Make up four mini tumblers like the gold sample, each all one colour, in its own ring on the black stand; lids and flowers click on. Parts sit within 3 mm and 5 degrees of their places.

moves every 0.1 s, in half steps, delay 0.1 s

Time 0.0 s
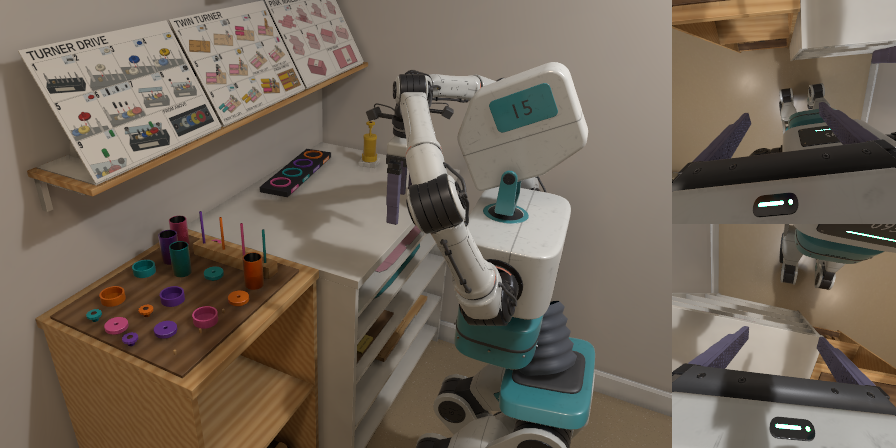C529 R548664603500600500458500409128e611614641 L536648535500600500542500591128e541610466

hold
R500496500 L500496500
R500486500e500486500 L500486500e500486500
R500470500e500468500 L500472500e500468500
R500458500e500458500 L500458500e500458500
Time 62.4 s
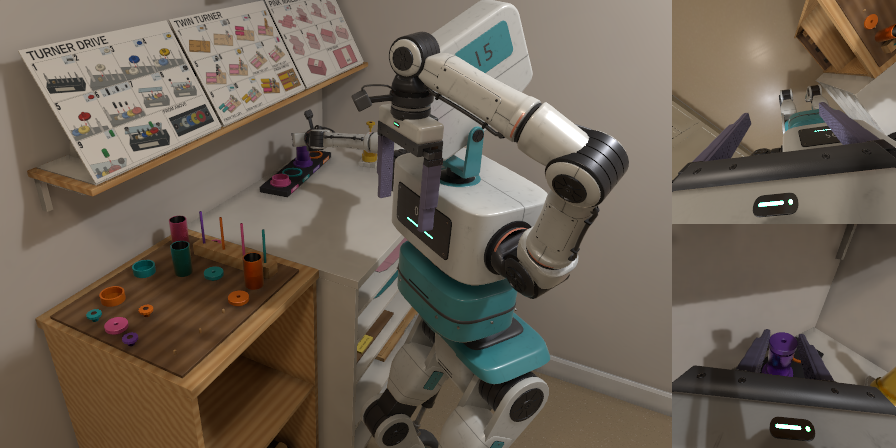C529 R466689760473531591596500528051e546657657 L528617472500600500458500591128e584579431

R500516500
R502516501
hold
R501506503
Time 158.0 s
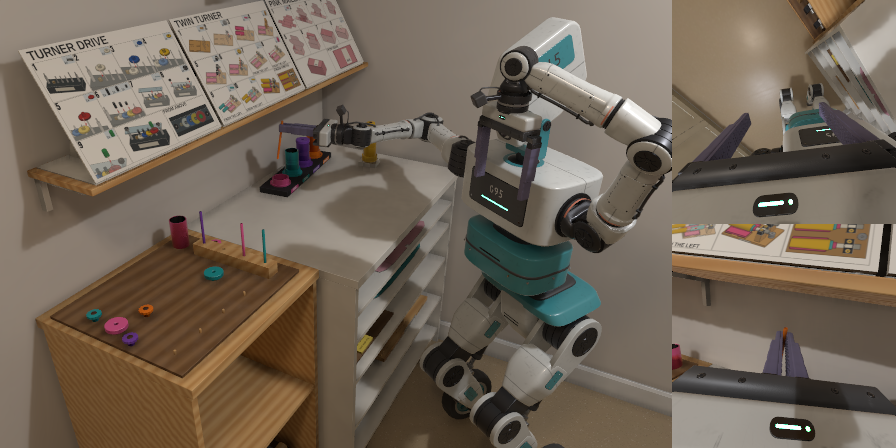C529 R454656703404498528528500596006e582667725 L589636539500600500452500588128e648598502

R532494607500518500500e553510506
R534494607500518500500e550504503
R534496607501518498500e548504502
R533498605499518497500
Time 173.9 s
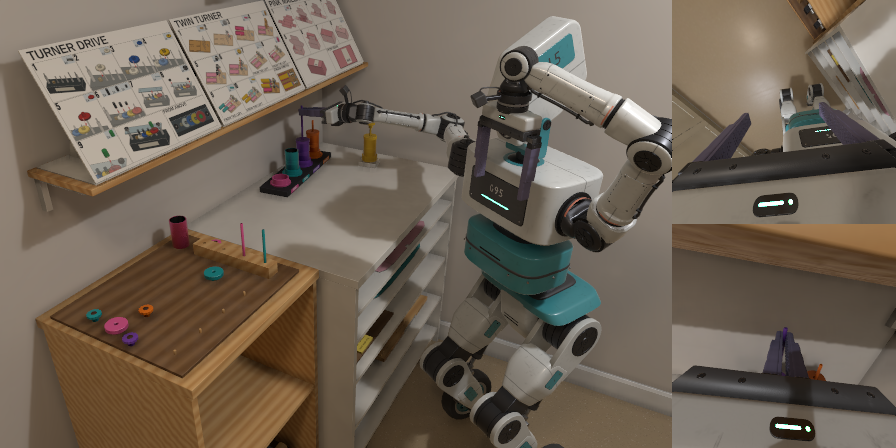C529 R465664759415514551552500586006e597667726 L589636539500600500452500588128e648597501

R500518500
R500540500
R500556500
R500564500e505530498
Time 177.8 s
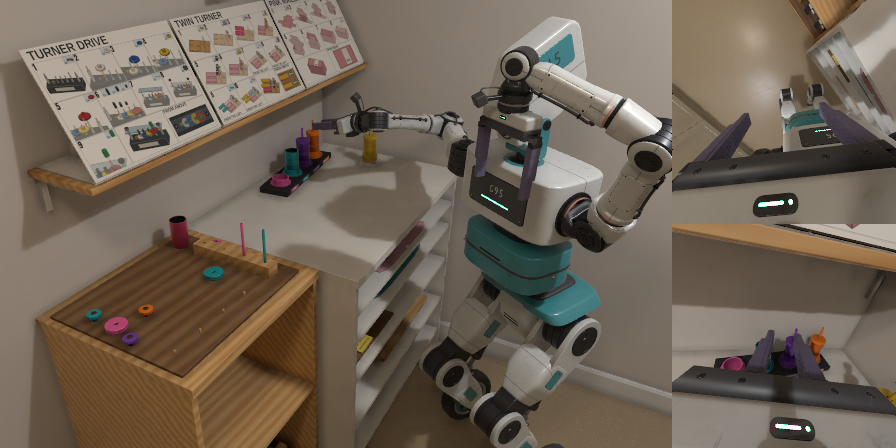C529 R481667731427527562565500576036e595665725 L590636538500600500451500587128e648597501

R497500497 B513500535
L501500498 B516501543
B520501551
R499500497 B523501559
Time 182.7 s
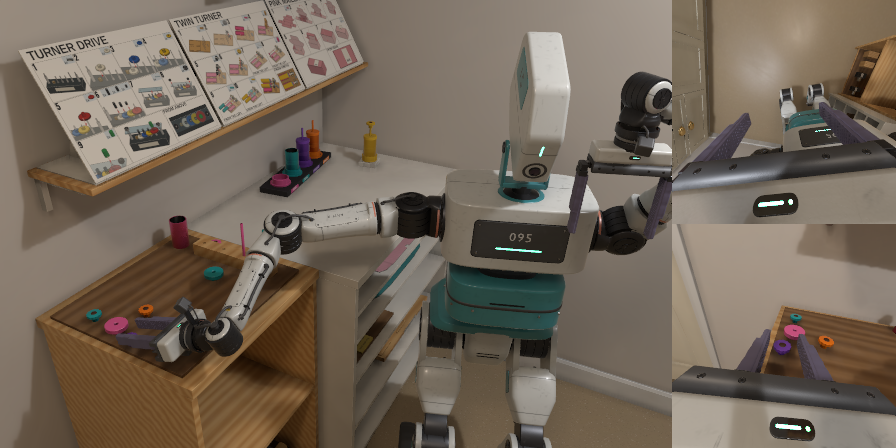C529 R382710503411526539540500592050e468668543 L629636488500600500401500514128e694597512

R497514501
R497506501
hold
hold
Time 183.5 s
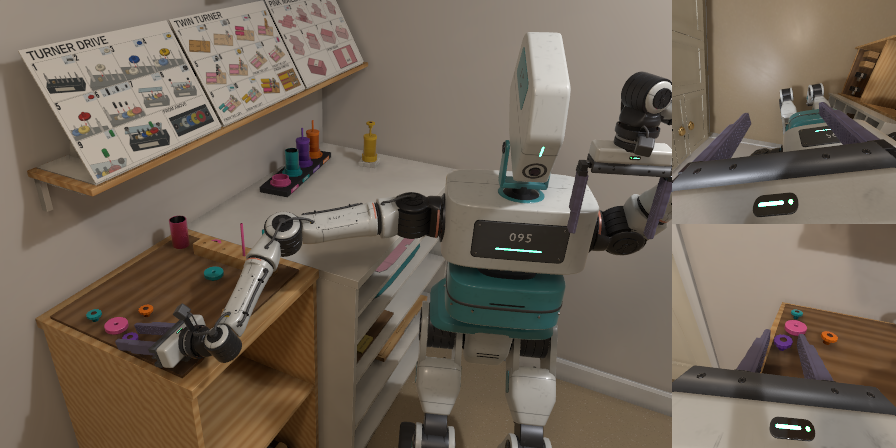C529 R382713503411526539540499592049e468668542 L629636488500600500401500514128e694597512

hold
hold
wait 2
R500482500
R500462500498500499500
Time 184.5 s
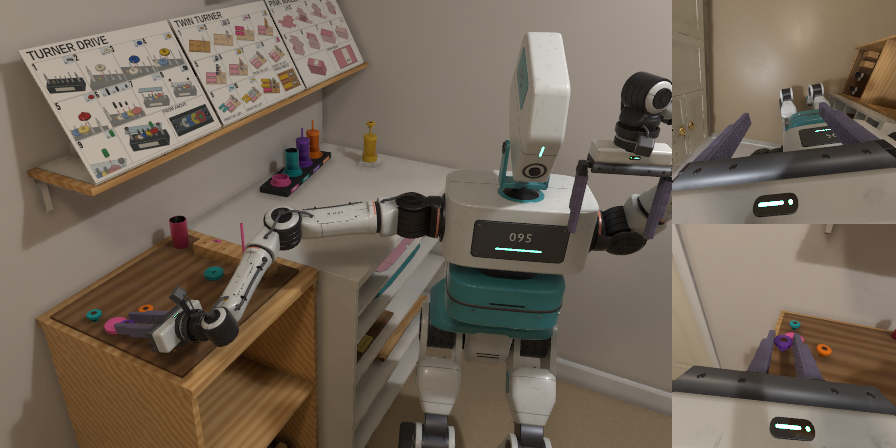C529 R381701503412528538540500592033e467665545 L629636488500600500401500514128e694597512

R478422509493500483500
R486432516493496485500
R502440530495488490500
R520448541498480495500
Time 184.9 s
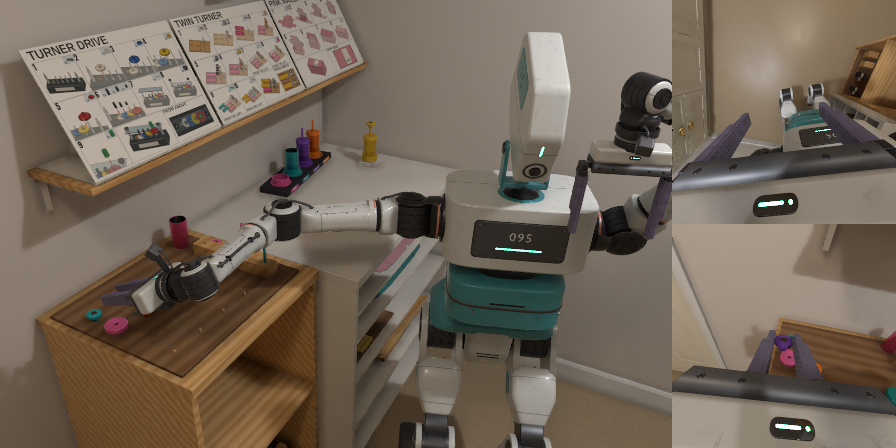C529 R377682506417542536539500592033e467661551 L629636487500600500401500514128e694597511

R538456549501476503500
R554462553503472510500
R566466553504474514500
R571470552503476516500e534530609
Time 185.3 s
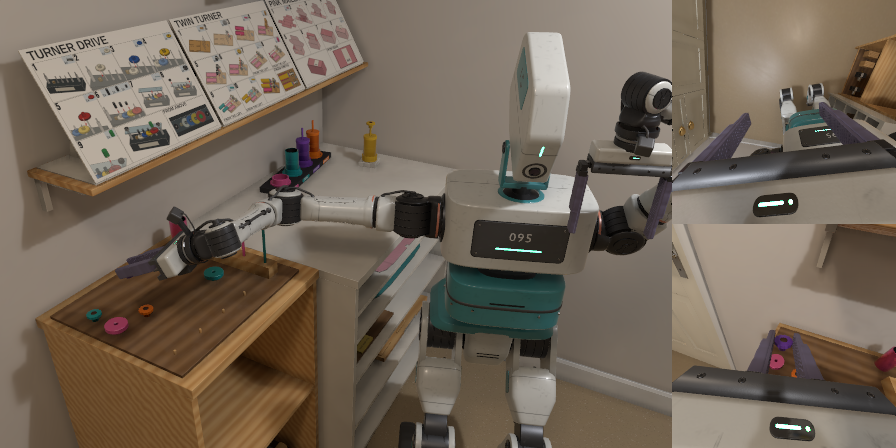C529 R386673517410539518520500598033e469665578 L629636488500600500401500514128e694597511

R567478545503480516500e537532594
R559484536502484513500
R546488527501488509500
R534492518502492507500
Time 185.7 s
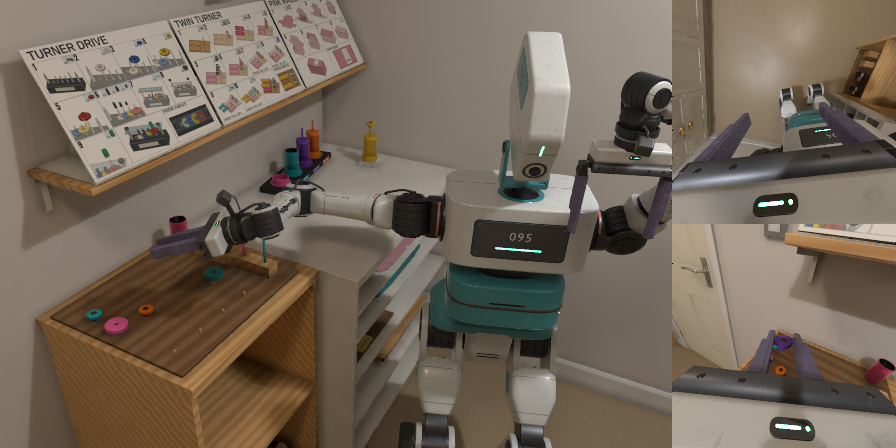C529 R401668526404528505505500600033e477670595 L629636488500600500401500514128e694597511

R518496509501496504500
hold
hold
hold
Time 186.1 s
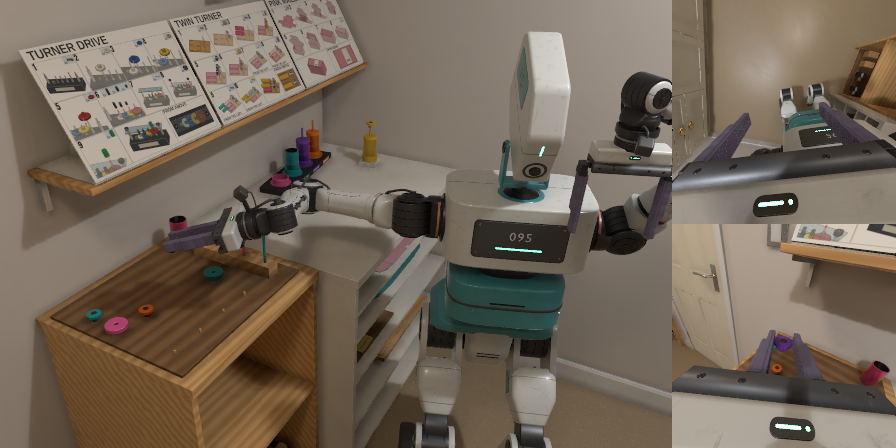C529 R404667528403526502502500600033e479671598 L629636488500600500401500514128e694597511

hold
R500502500
R499502502
hold
hold
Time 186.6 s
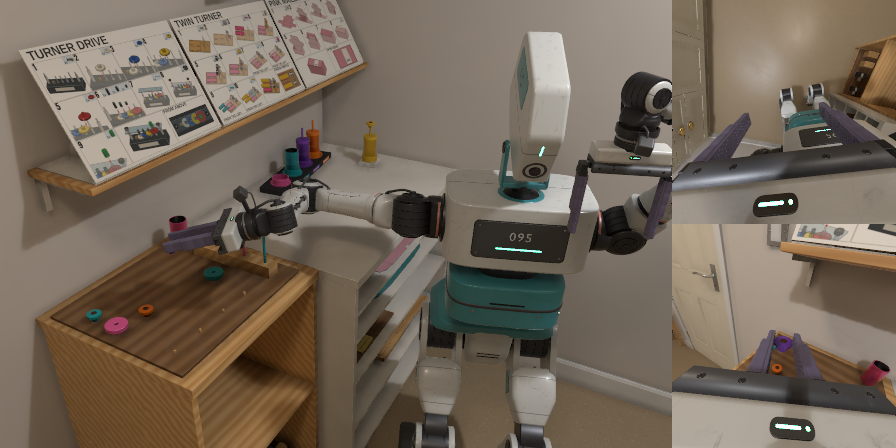C529 R404667528403526502503500600033e479671598 L629636488500600500401500514128e694597512

hold
B500500498
B500500492
B500500483
B500500474
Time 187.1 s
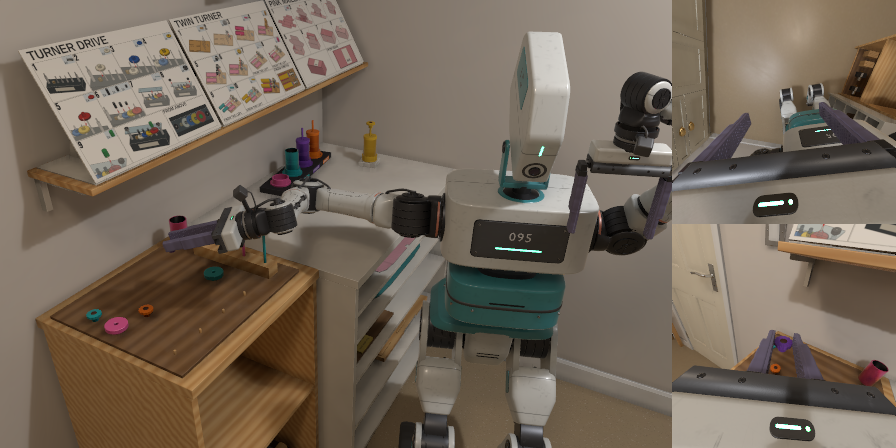C529 R403667530403526504504500600033e479671599 L628636487500600500401500515128e693597511

R499500502 B500500465
R499500502 B500500457
R499500502 L498500499 B501500450
B501500444
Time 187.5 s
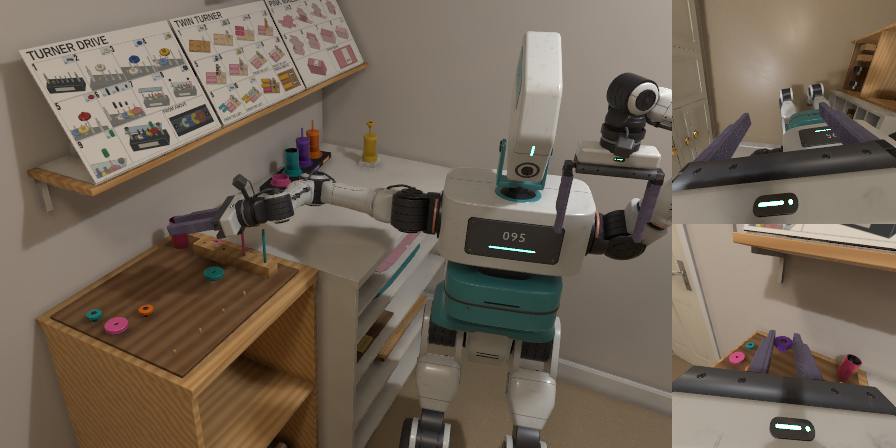C529 R401667556405526515516500599033e486671617 L619636485500600500404500527128e685597498

B500500438
R499500502 B500500433
B501500428
B501500424
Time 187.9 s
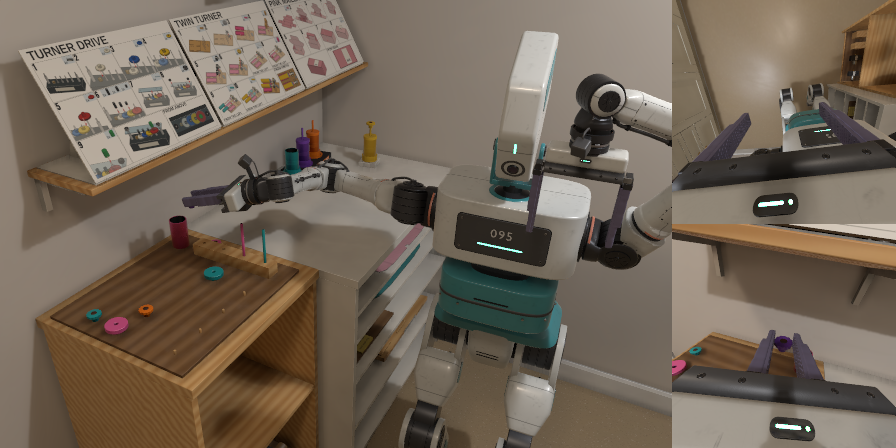C529 R404667596409526534535500594033e501671640 L603636484500600500411500546128e671597483

R500500500500502500500 B501500422
R501500503 B500500421
B500500420
B501500420
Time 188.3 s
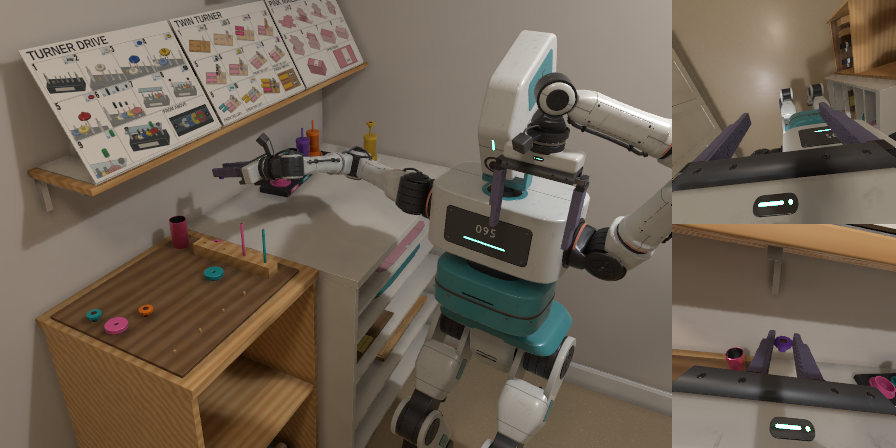C529 R419667644421526555557500582033e523671663 L585636486500600500425500566128e650597469

B501500422
B501500425
B501500429
B500500433
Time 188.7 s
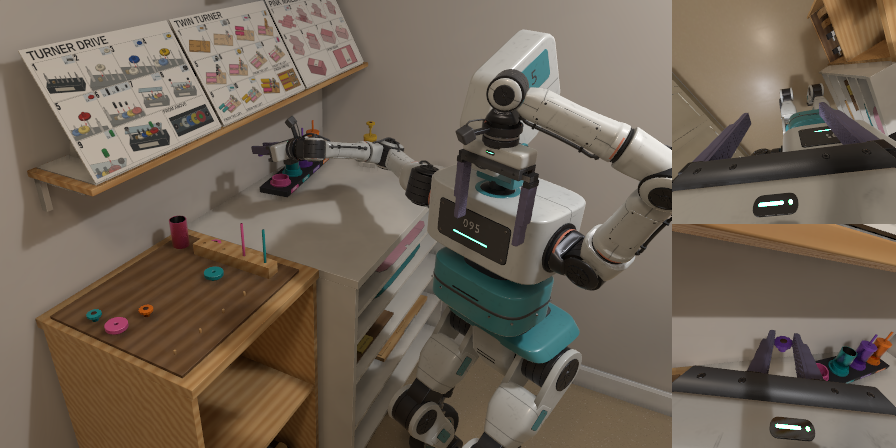C529 R440667681434526571573500568033e543671676 L570636492500600500440500580128e632597463

L500500500 B500500438
R500500500 B500500444
R499500497 B501500451
B501500458
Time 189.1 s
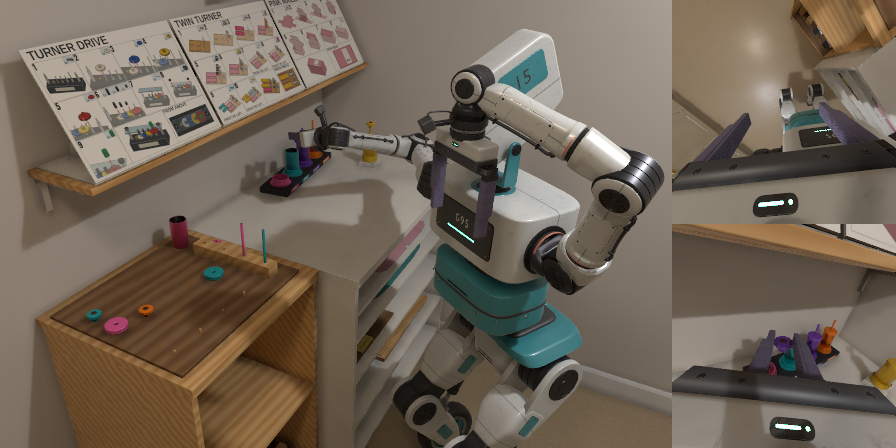C529 R470667713450526583586500551033e571671687 L556636501500600500459500591128e609597459

B500500466
R498500499 B500500474
B500500483
R497500497 L501500498 B500500492
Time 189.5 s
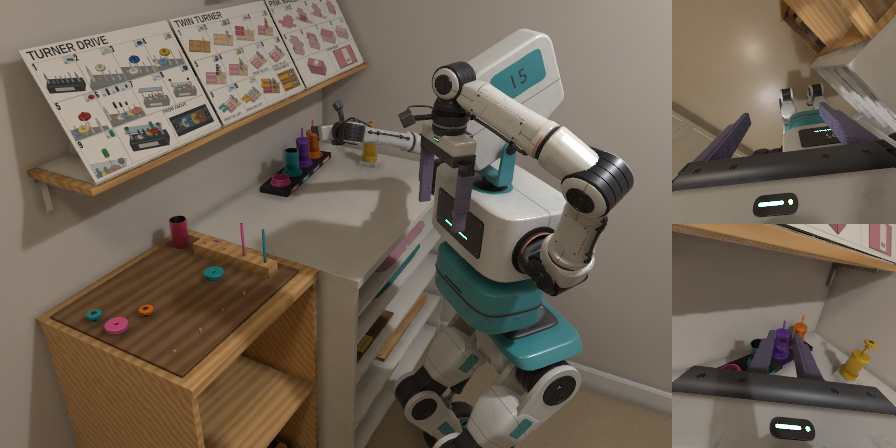C529 R485667725459526587591500543033e582671689 L550636506500600500468500595128e601597459

hold
hold
hold
R499500502500498500500
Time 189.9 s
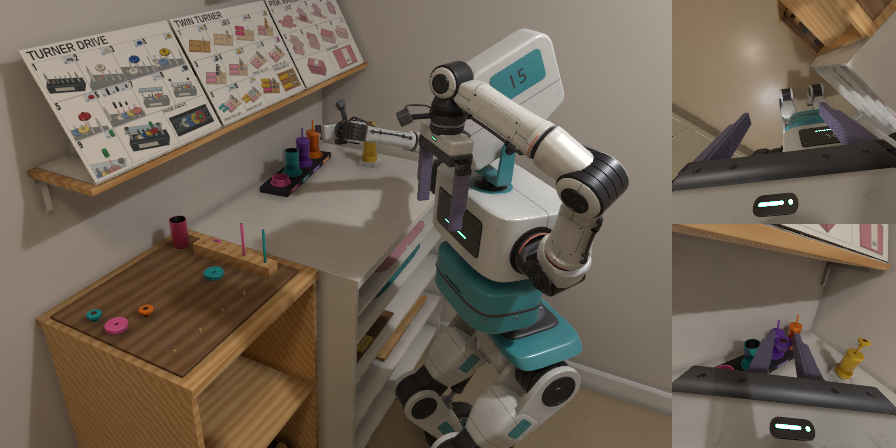C529 R486667726460526588591500542033e581671690 L550636506500600500469500595128e601597459

hold
hold
hold
R495496513500494500500
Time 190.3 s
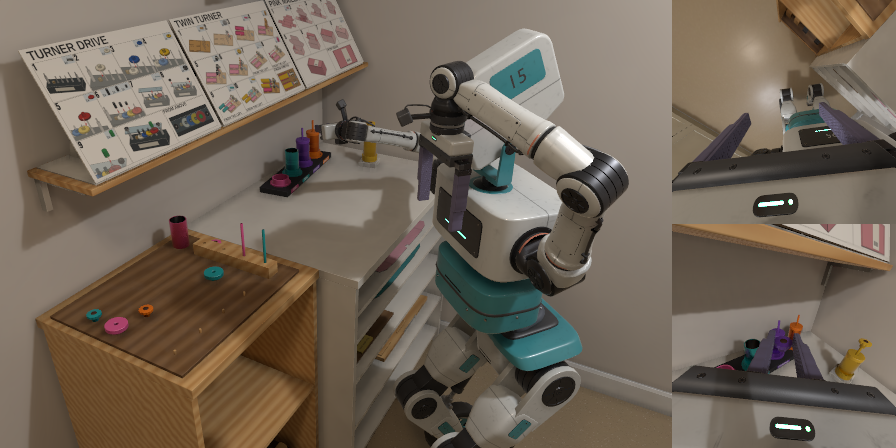C529 R486667726459526587590500543033e582671690 L550636506500600500469500595128e601597459

R492490529500486500500
R487486544500476500500
R483484555500468500500e546518489
R479486565500466500500e542516489
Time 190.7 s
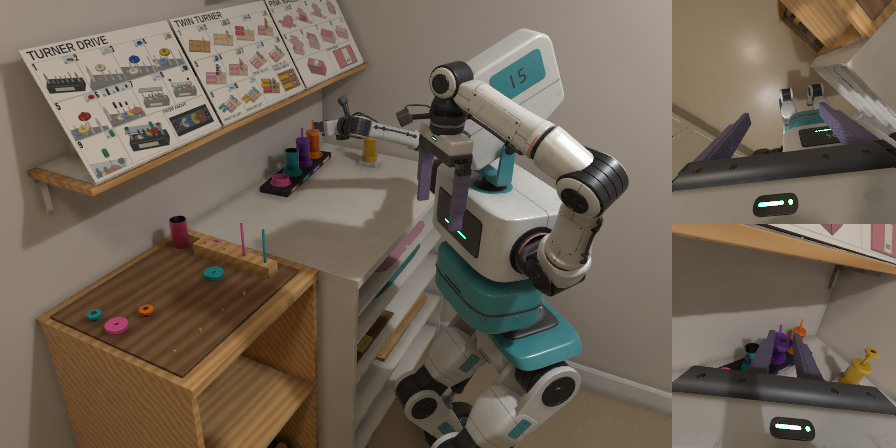C529 R483665733448526581584500554033e590673688 L550636506500600500469500595128e601597459

R479490567500466500500e531508492
R477504560502472501500
R474520550501480503500
R476532538500488500500
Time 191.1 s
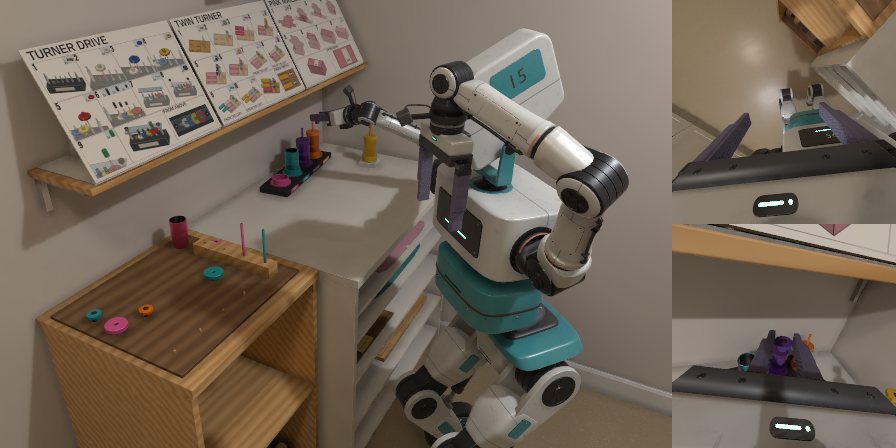C529 R478664747431526568570500571033e593673687 L550636506500600500469500595128e601597458

R481532523500494500500
R487524512
R494514506
R497506503
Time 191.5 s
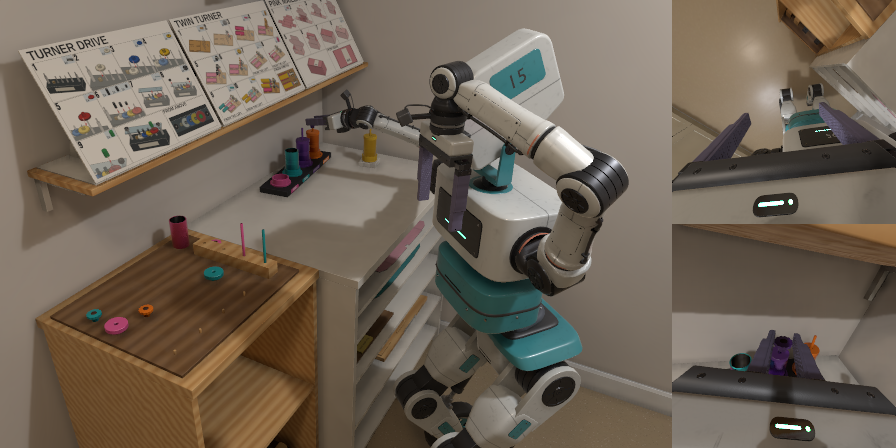C529 R475670752428526565567500574033e592673688 L550636506500600500469500595128e601597458

hold
hold
hold
R488496509
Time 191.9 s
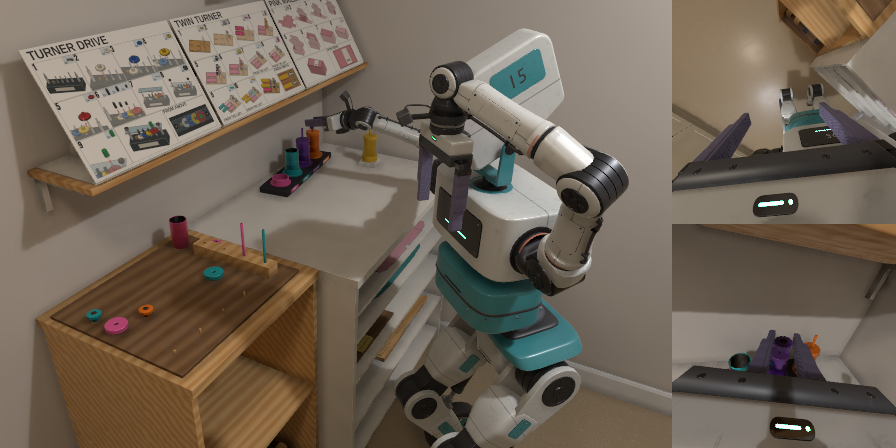C529 R474671752428526565567500574033e592673688 L550636506500600500469500595128e601597459

R479494518e475498506
R472494524e466498507
R472494526
R475496523
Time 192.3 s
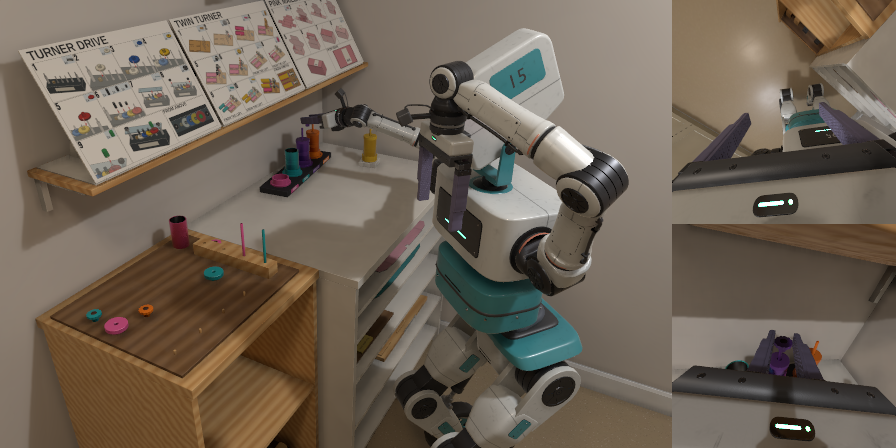C529 R469669756428526565567500574033e587672689 L550636506500600500469500595128e601597459

R481498517
R488500511
R493500508
hold
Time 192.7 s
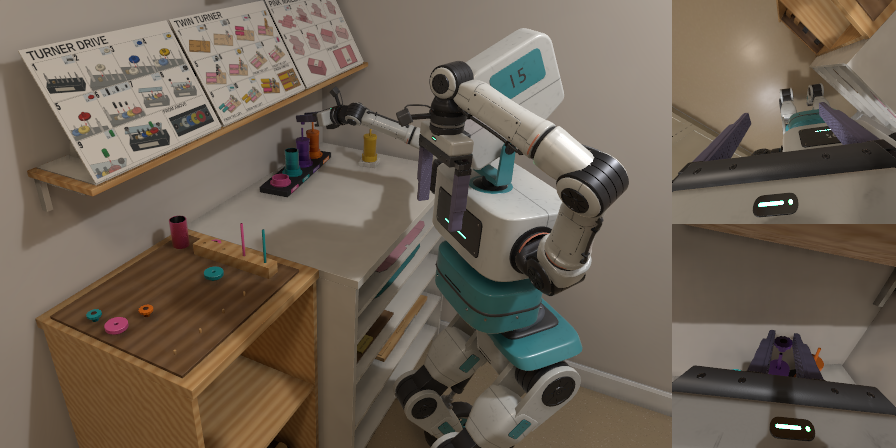C529 R466669760428526565567500574033e582670690 L550636506500600500469500595128e601597458

hold
hold
R500510500
R497518501
R497518501
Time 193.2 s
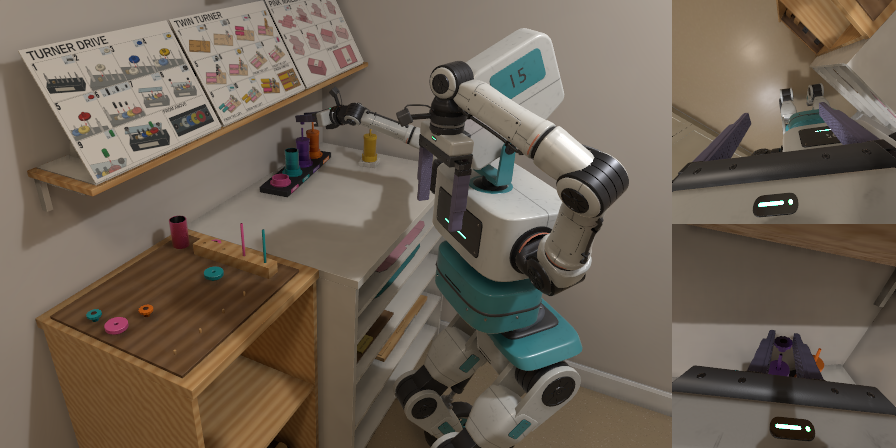C529 R465670760428526565567500574033e582670690 L550636506500600500469500595128e601597458

R500512500
R500510500
R500510500
R500510500
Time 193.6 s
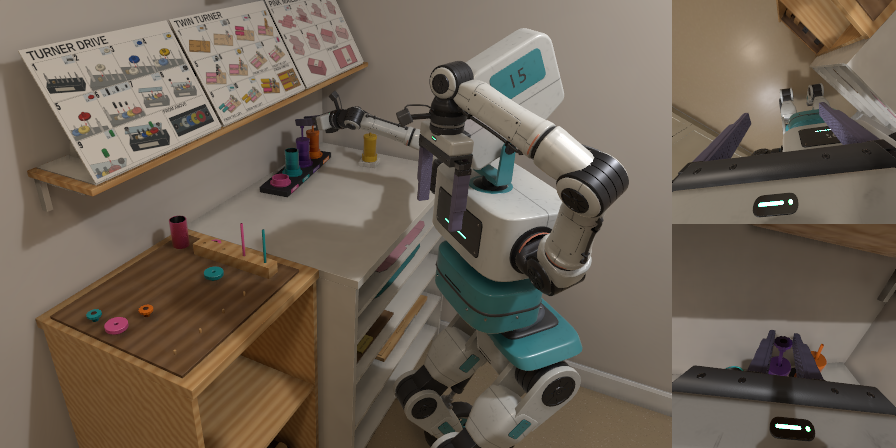C529 R465673760428526565567500574033e582671690 L550636506500600500469500595128e601597458

R500510500
hold
hold
hold
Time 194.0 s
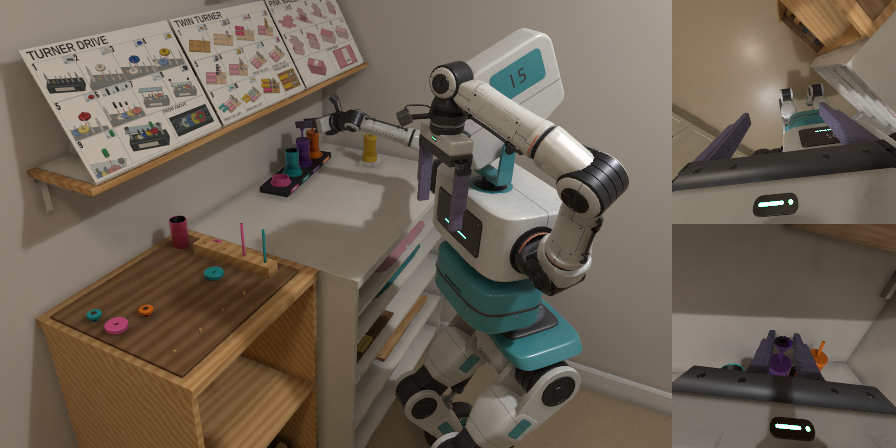C529 R465675760428526565567500574033e582671689 L550636506500600500469500595128e601597458

R500508500
R500518500e503508499
R500520500e501514498
R502526501
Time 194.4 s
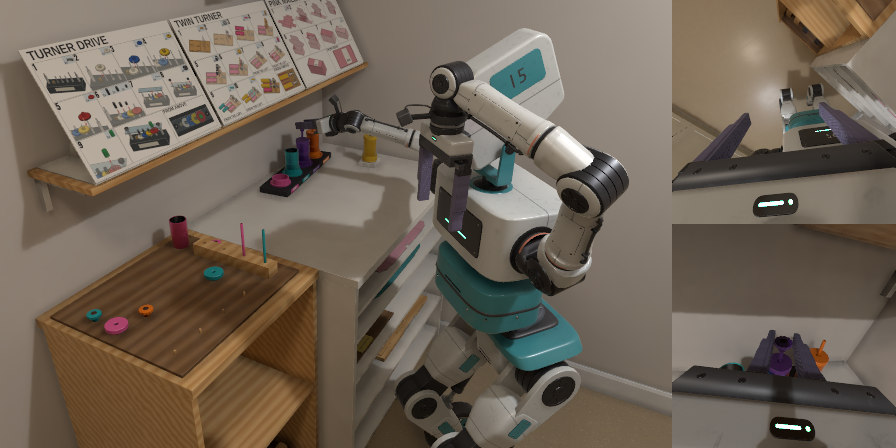C529 R465676760428525565567500574033e582673689 L550636506500600500469500595128e601597459

hold
hold
R500518506
R500512506
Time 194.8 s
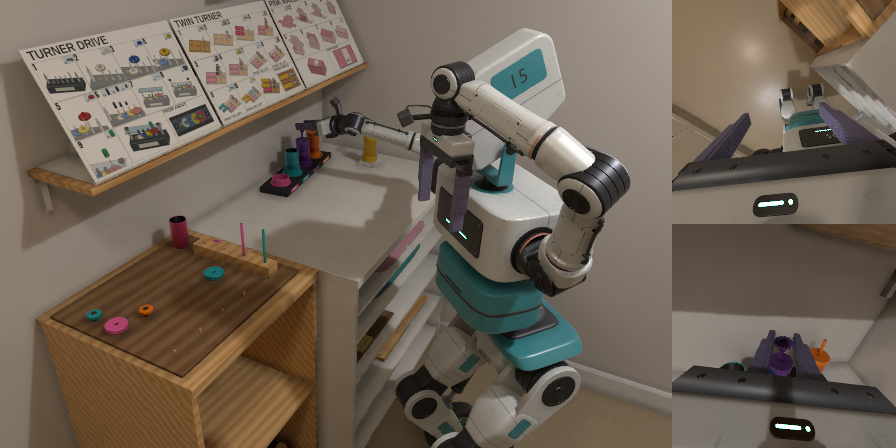C529 R465676759428523565567500574033e583673689 L550636506500600500469500595128e601597458

R501506504
R501502503
R499500502
hold
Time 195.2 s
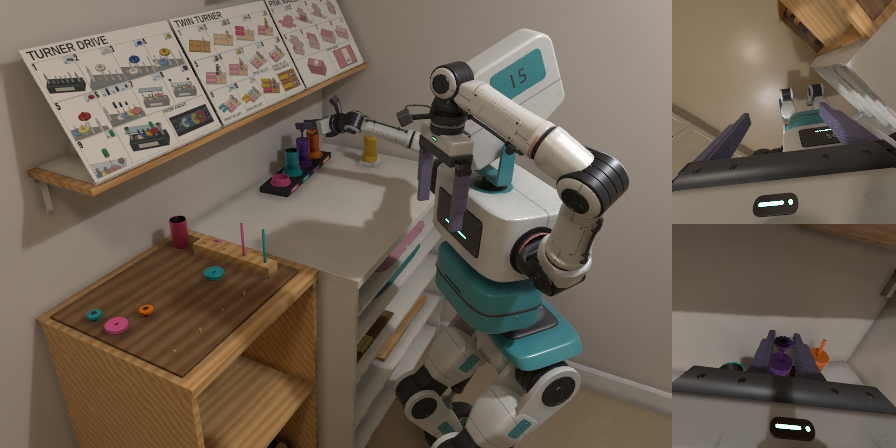C529 R465676760428525565567500574033e582672689 L550636506500600500469500595128e601597459

hold
hold
R500500500500500500517
hold
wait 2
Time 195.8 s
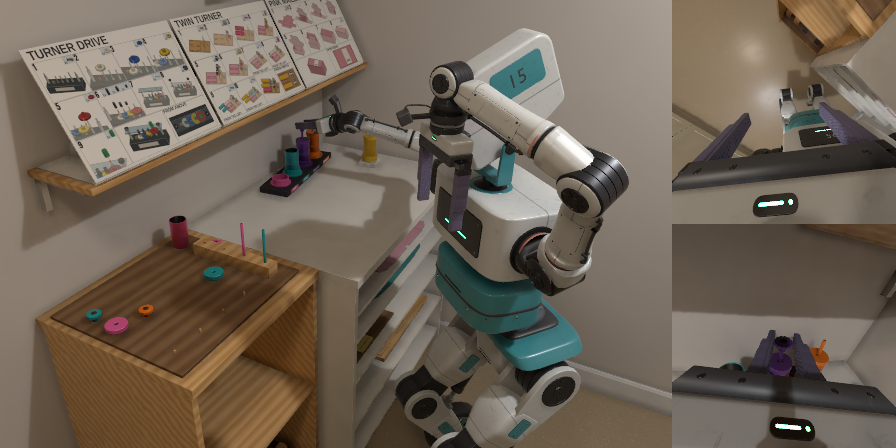C529 R465676760428526565567500574047e582672689 L550636506500600500469500595128e601597459

hold
hold
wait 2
R506484494
R513464488
